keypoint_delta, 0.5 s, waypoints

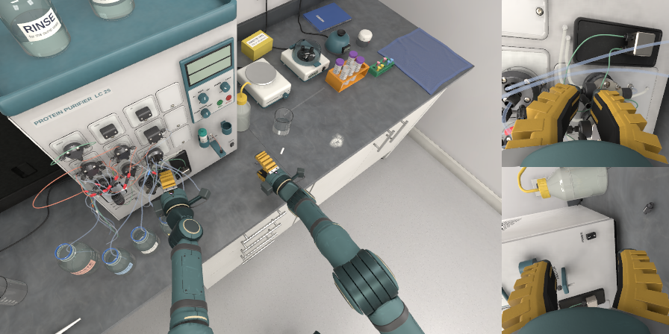R 68 867 481, -59 22 78, 13 98 -18, 62. L -210 791 381, -39 23 89, 6 97 -23, 14. Camera 1883, 3 88 48, 100 -4 0

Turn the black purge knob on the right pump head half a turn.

R500500500500505500499496501 L501501501498487503500513497
